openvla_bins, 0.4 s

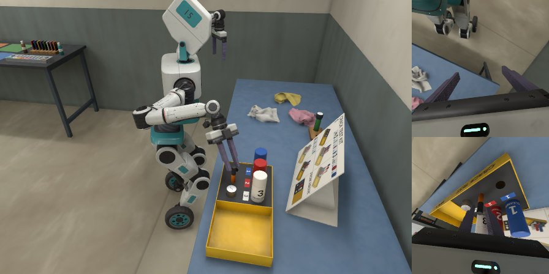R 111 121 1159, 31 94 10, 83 -32 45, 32. L 90 -564 1923, 2 82 57, -42 -51 75, 128. Base. Camera 888, -1 -82 -57

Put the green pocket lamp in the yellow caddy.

131 101 139 127 117 120 63 128 128 128 128 128 128 255 128 128 128
